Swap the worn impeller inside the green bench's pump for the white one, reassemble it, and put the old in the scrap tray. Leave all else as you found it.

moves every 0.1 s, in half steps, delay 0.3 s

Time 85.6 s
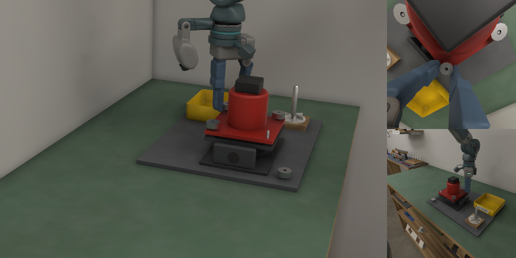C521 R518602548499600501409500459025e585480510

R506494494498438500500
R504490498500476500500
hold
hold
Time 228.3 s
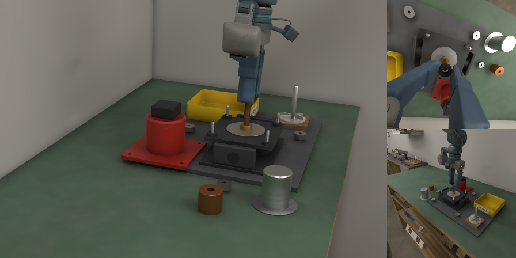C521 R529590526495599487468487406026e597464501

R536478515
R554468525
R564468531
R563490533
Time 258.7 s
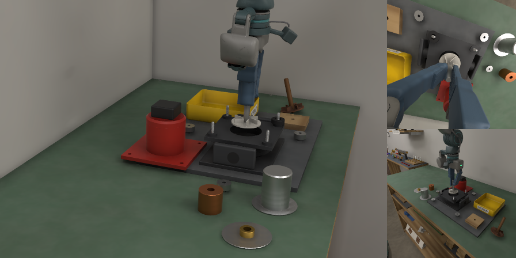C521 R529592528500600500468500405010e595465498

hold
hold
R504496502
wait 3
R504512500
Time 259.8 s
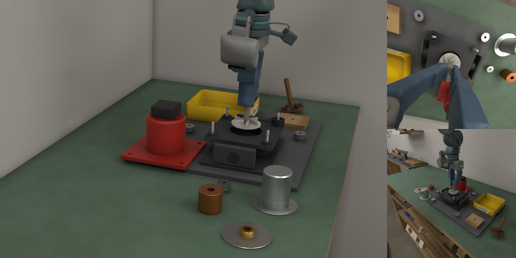C521 R529594528500600500468500405010e595465499

R502514500
R502506500
hold
hold
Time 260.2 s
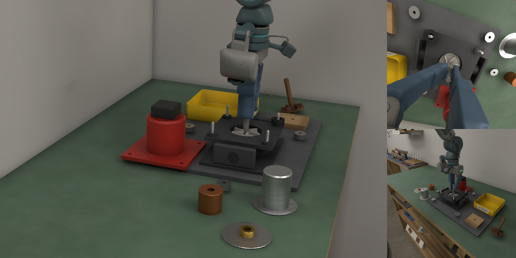C521 R529600528500600500468500405010e592468500

R502500500500500500511
hold
hold
hold
R502496498
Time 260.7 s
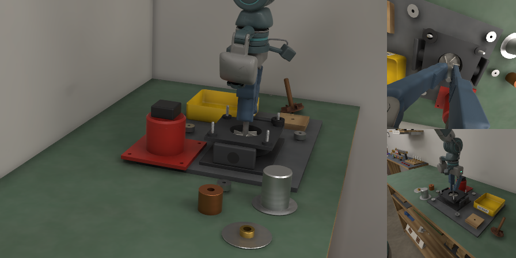C521 R529601529500600500468500405010e591469500

R502494496
R502492494
hold
hold
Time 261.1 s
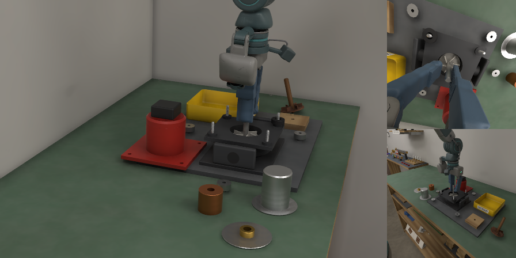C521 R529601528500600500468500405022e591469500

hold
R502482500
R502466500
R502456500
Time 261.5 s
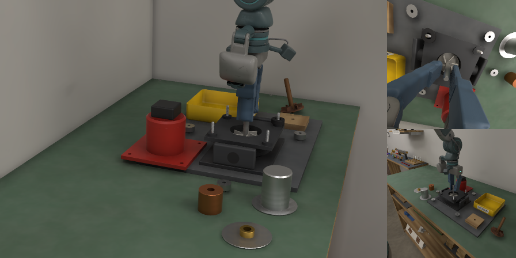C521 R529600528500600500468500405022e592468500

R504456500
R502452500
R502452494
R500462480
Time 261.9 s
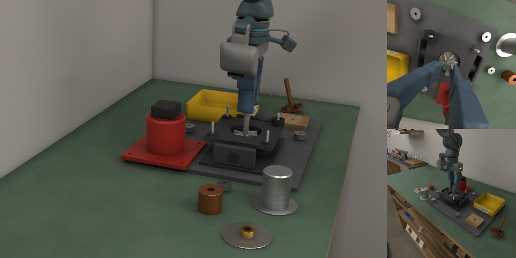C521 R529595528500600500468500405022e594466499

R501480462498500500511
R497498442
R497512426496500500500
R495522412496500502500
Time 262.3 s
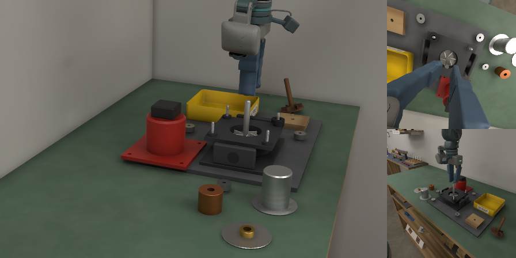C521 R529586526500600500468500405022e598462496

R495524404496500502500
R496524398494500502500
R496524398494500502500
R496524400494500502500
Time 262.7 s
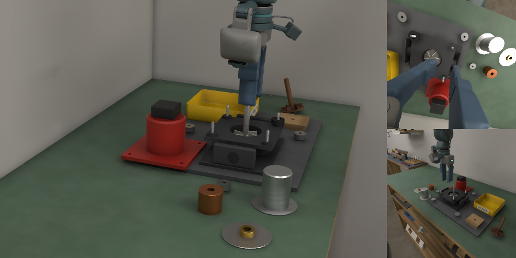C521 R528588511499600498468498405033e597461490

R496526400494500502500
R496524400494500502500
R496524398494500502500
R496524398494500502500
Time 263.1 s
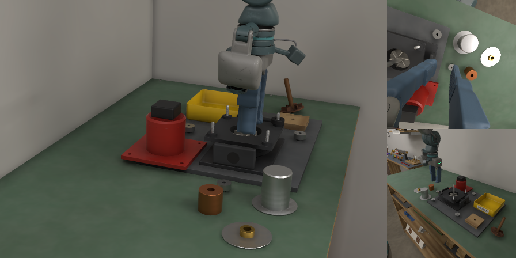C521 R526594489498600495468495405033e594462481

R498524402494500502500
R495522412
R497524422496500502500
R499538442496500502500
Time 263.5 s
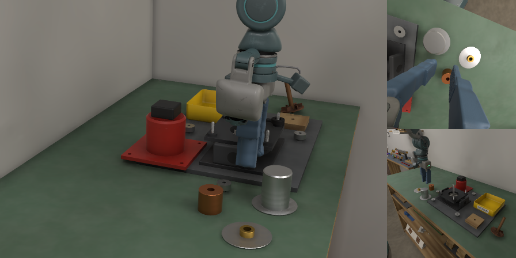C521 R525600468498600492468491406033e590464472

R499548460
R500548480
R502536494498500502500
R504518502
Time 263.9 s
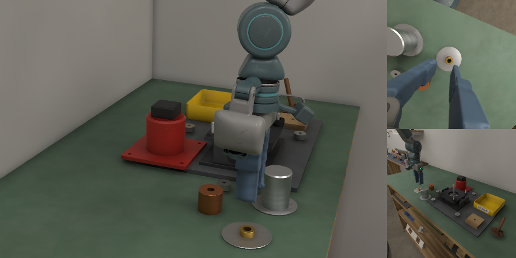C521 R523607451497599490468489406033e586468463

R504504502
hold
hold
R502508502
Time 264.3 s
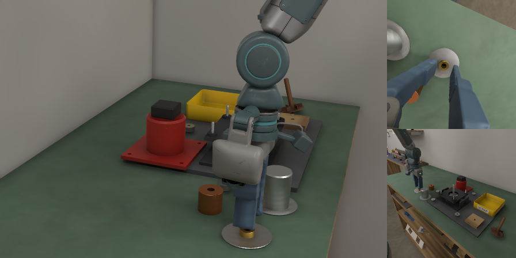C521 R523615448496599489468488406033e581473462

R502520502
R502524502
R504520502
R504512504
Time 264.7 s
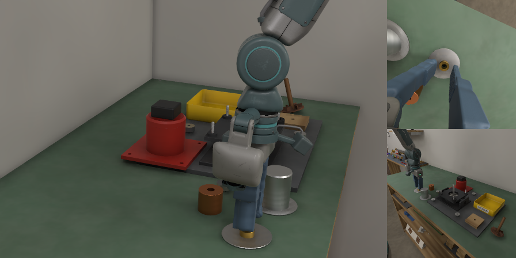C521 R523617448496599489468488406033e581474462

R504508506
R504504504
hold
hold
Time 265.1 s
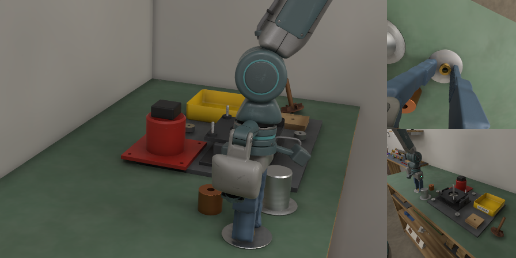C521 R523621449496599489468488406032e579477462

R504504502498500500468
hold
hold
R504502500
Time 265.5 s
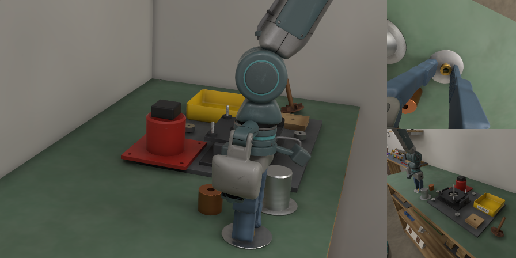C521 R523621449496599489468488406032e578477462

hold
hold
R504496500
R504488500
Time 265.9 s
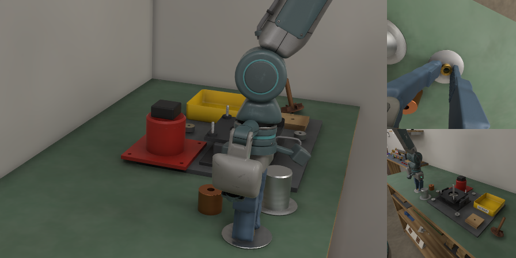C521 R523621449496599488468487406023e578477462

R504482500
R504480500
R502486500
hold
R502494500
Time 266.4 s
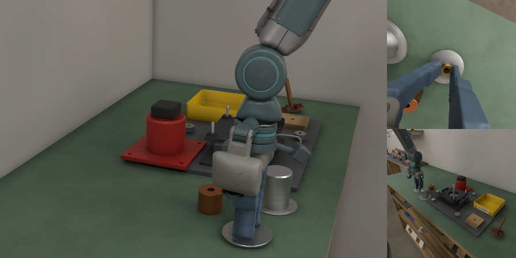C521 R523619449496599488468487406023e579476462

hold
R502492500
R502478500
R502460500
